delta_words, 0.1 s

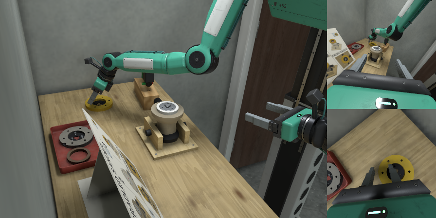R -280 654 1133, -49 87 4, 8 0 100, 42. L 282 418 687, -62 17 77, 78 0 63, 85. Base. Camera 710, 2 52 85, 100 -4 0

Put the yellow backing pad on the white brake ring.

R right 13 up 10 near 2 ccw 5 L right 0 B500500500
